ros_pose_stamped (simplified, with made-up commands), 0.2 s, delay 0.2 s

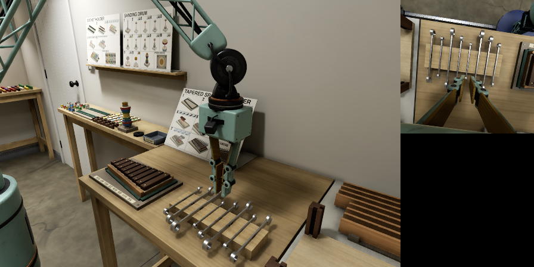R 522 -561 87, 0 1 -100, 0 100 1, 15. Base. Camera 12 -930 481, 70 62 -34, 66 -75 -1
pose: {position: {x: 0.5225, y: -0.5607, z: 0.0874}, orientation: {x: 0.002, y: -1.000, z: -0.006, w: 0.002}}
gripper: {position: 0.0153}
base: {forward: 0.0000, left: 0.0000, turn_left: 0.000}

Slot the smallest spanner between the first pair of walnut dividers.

pose: {position: {x: 0.5238, y: -0.5652, z: 0.0829}, orientation: {x: 0.005, y: -1.000, z: 0.001, w: 0.001}}
base: {forward: 0.0000, left: 0.0001, turn_left: 0.000}
